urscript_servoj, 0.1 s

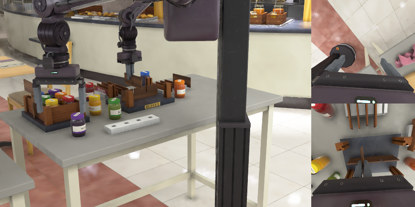R joints -40 101 4 113 -53 -5 -17, 331 -417 134, 0 0 -100, -74 -68 0, 5. L joints 120 80 -130 107 -79 2 -156, 401 422 244, 0 0 -100, 100 -2 0, 110. Torso joints 898. Base. Camera 45 1484 586, 8 -95 -29, -100 -8 -2
servoj([-0.7053, 1.7696, 0.0748, 1.9735, -0.9183, -0.0938, -0.2920]) # right
rq_move(244) # right
servoj([2.1030, 1.4031, -2.2640, 1.8645, -1.3849, 0.0335, -2.7256]) # left
rq_move(0) # left
set_torso([0.898])
set_base([0.000, 0.000, 0.0000])

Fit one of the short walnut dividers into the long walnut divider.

servoj([-0.7382, 1.7785, 0.0892, 1.9646, -0.8984, -0.0921, -0.2925]) # right
rq_move(255) # right
servoj([2.1028, 1.4022, -2.2641, 1.8638, -1.3843, 0.0339, -2.7256]) # left
set_base([0.000, 0.000, -0.0005])
